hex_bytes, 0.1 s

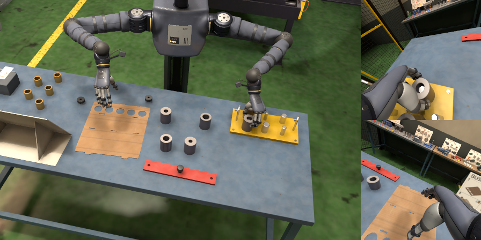R -253 1176 1267, 29 96 -5, -17 0 -98, 96, tips 15 -12 123, 21 106 124, 4 106 125, -13 107 122, -28 104 102. L 406 1299 1261, -21 97 -12, -48 0 88, 54, tips 14 -11 125, 23 -79 126, 6 -80 126, -10 -43 56, -22 -42 51. Base. Camera 1371, 4 72 69, 100 -5 0

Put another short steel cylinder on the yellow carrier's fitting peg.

8008008008008008000008008008008008008008008008008008008008008008008078007E28008008004A280185F7F380878E80180079A7F380280B81B806814816800800800
